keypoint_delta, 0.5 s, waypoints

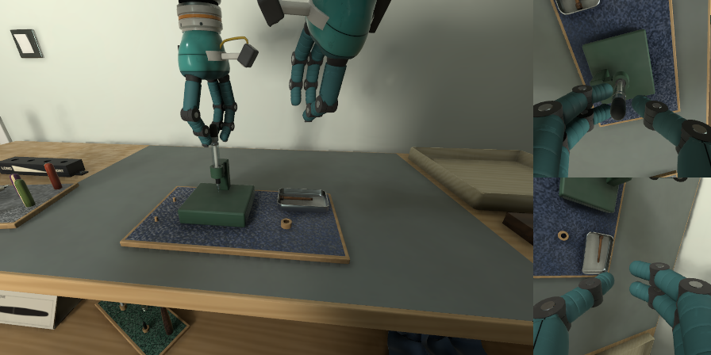R 58 42 342, -13 82 56, -16 -57 80, 14, tips 0 -17 146, 12 15 147, -12 15 146. L -91 97 383, 0 100 0, -39 0 -92, 18, tips 0 18 145, 12 -17 146, -12 -17 146. Base. Head 8 25. Camera 1058, 0 42 91, 100 0 0

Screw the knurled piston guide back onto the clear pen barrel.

R500500500500503497499498504t500500500i500501500m500500500 L504501500544500505456500497i500500500m500499500
